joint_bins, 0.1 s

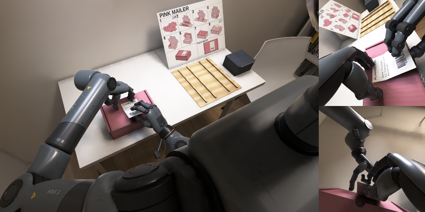R joints -18 2 -54 108 54 31 -54, 445 118 899, 83 44 -33, 42 -12 90, 21, tips 18 27 124, 25 64 125, 6 64 124, -13 40 66. L joints 33 56 -41 111 77 -62 -24, 534 140 874, -1 5 -100, -33 94 5, 61, tips 17 -8 124, 27 -85 125, 6 -87 125, -13 -40 67. Torso joints 660. Base. Camera 42 225 1501, 52 -28 -81, -48 -88 0

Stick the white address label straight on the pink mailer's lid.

122 136 128 140 129 126 127 46 128 128 128 128 128 128 128 128 128 128 128 128 128 128 128 129 128 128 129 168 128 128 128 128 128 128 128 128 128 128 128 128 128 128 128 128
